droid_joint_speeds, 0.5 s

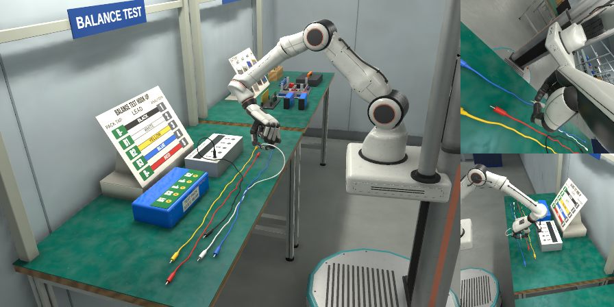R joints 17 41 87 -26 111 127, 524 -101 64, 7 30 -95, -98 18 -1, 0, tips 22 53 156, 26 78 159, 9 64 89, -14 61 79, -32 60 72. Torso joints 511. Base. Camera 229 1411 756, 26 -87 -42, -96 -26 -5

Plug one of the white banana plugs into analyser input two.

[-0.06, 0.15, -0.25, -0.73, 0.03, 0.32, 1.00, 0.000, 0.000, 0.000, 0.000, 0.000, 0.000, 0.000, 0.000, 0.000, 0.000, 0.000, 0.000, 0.000, 0.000, 0.000, 0.000, 0.000, 0.000, 0.000]
